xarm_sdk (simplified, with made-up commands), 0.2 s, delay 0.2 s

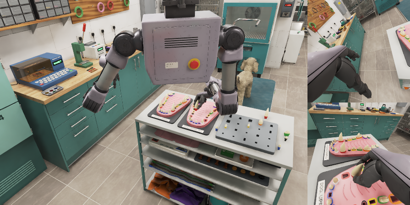R 391 -180 104, -26 38 -89, 93 36 -11, 8, tips 14 30 124, 22 61 126, 5 45 63, -12 43 56, -28 40 51. L 444 380 297, 0 0 -100, -100 0 0, 96, tips 15 12 123, 26 -105 124, 5 -106 125, -16 -106 122, -40 -102 103. Base. Camera -872 98 922, 85 2 -52, -1 -100 -5
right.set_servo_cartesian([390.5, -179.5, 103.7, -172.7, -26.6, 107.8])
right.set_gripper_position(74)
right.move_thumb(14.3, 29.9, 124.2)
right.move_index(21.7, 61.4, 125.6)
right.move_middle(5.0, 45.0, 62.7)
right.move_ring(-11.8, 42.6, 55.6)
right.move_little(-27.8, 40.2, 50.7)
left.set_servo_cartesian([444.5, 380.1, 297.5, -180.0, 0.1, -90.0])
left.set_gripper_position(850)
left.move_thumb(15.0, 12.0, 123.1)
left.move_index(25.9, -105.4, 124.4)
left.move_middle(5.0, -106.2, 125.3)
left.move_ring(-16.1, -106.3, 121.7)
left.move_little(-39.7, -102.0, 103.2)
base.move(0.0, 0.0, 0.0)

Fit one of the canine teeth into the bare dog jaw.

right.set_servo_cartesian([378.3, -137.3, 83.1, -172.6, -27.0, 130.2])
right.set_gripper_position(0)
right.move_thumb(18.2, 47.0, 119.1)
right.move_index(20.7, 45.2, 119.5)
right.move_middle(5.0, 44.6, 63.0)
right.move_ring(-11.6, 42.2, 55.9)
right.move_little(-27.3, 39.4, 51.3)
left.set_servo_cartesian([444.6, 380.3, 297.7, -180.0, 0.0, -90.0])
base.move(0.0, 0.1, 0.0)
